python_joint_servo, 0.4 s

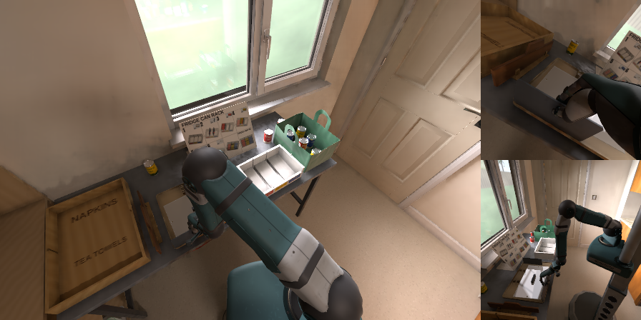R joints -49 60 121 -41 25, 352 374 872, -13 23 -96, 87 48 0, 0, tips 16 41 123, 21 53 125, 5 54 125. Torso joints 805. Base. Head -1 50. Camera 17 172 1753, 64 -1 -77, -2 -100 0
arm.servo_j([-0.849, 1.052, 2.110, -0.710, 0.435])
arm.gripper.move(0.000)
arm.move_thumb(0.016, 0.041, 0.123)
arm.move_index(0.021, 0.053, 0.125)
arm.move_middle(0.005, 0.054, 0.125)
torso.move(0.805)
base.move(0.000, 0.000, 0.000)
head.move(-0.022, 0.872)

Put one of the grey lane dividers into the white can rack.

arm.servo_j([-0.849, 0.931, 2.179, -0.658, 0.434])
arm.move_thumb(0.020, 0.074, 0.104)
arm.move_index(0.019, 0.030, 0.113)
arm.move_middle(0.005, 0.041, 0.118)
